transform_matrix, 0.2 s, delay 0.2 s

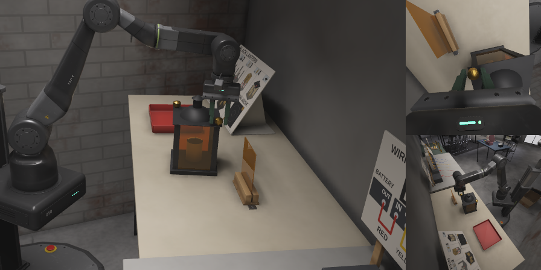R 583 254 197, 0 0 -100, -95 -31 0, 33. Base. Camera 1007 -979 738, -33 85 -42, 92 39 8
matrix: 0.312 -0.950 0.000 0.583 -0.950 -0.312 0.001 0.254 -0.001 -0.001 -1.000 0.197; gripper: 0.033
base: 0.000 0.000 0.000

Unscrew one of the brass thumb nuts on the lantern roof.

matrix: -0.551 -0.835 0.000 0.583 -0.835 0.551 -0.001 0.254 0.001 0.000 -1.000 0.197
